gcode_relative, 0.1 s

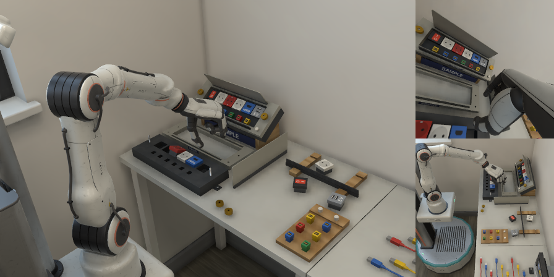R 592 146 128, 13 -5 -99, 93 -35 14, 41, tips 21 23 177, 22 109 178, 9 62 105, -14 57 93, -30 56 84. Base. Camera -303 -835 929, 57 64 -52, 71 -70 -8

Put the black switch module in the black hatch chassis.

G91 G1 X8.1 Y-26.7 Z2.9 A0.5 B0.7 C-3.3 S41.3
